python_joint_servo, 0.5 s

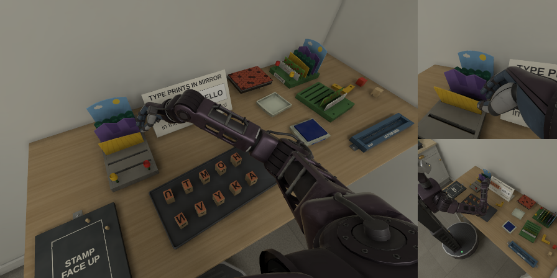R joints 44 27 -47 95 47 -52 56, 567 17 91, -2 66 -75, 100 7 4, 13, tips 13 27 105, 20 52 106, 5 52 106, -9 34 55, -18 33 50. Torso joints 718. Base. Camera 121 -29 552, 57 -22 -79, -36 -93 0
arm.servo_j([0.762, 0.467, -0.820, 1.659, 0.824, -0.912, 0.982])
arm.gripper.move(0.013)
arm.move_thumb(0.013, 0.027, 0.105)
arm.move_index(0.020, 0.052, 0.106)
arm.move_middle(0.005, 0.052, 0.106)
arm.move_ring(-0.009, 0.034, 0.055)
arm.move_little(-0.018, 0.033, 0.050)
torso.move(0.718)
base.move(0.000, 0.000, 0.000)

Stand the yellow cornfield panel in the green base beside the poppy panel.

arm.servo_j([0.754, 0.448, -0.828, 1.639, 0.803, -0.897, 0.981])
arm.move_thumb(0.013, 0.026, 0.105)
arm.move_index(0.020, 0.053, 0.106)
arm.move_middle(0.005, 0.052, 0.105)
arm.move_little(-0.017, 0.033, 0.049)
